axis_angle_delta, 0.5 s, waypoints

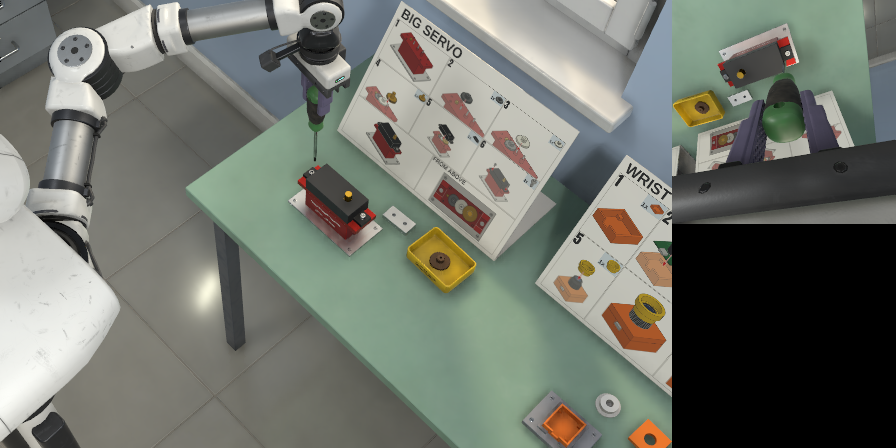R 792 8 292, 1 1 -100, 19 98 1, 31. Camera 8 -647 1494, 43 33 -84, 66 -75 5

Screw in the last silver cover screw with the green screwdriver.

position: 0.0 -2.7 0.4; rotation: -0.02 0.00 1.00 61.1; gripper: 2.2
